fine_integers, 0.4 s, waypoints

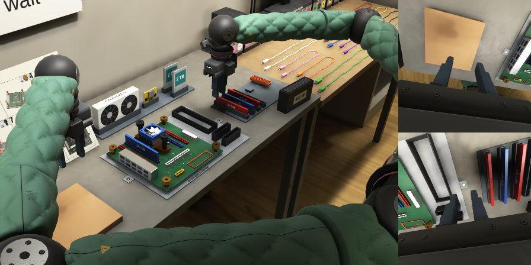R 734 -234 106, 0 0 -100, -6 -100 0, 24. L 758 336 175, 0 -1 -100, -6 -100 1, 42. Camera 50 830 823, 48 -67 -57, -80 -60 3
73363,-23401,10632,31397,-1000,28,2447,75804,33611,17492,31350,-974,-41,4244

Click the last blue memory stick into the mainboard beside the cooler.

71679,-33203,7686,31377,-1000,-7,2447,75825,33520,17498,31348,-978,-49,4244
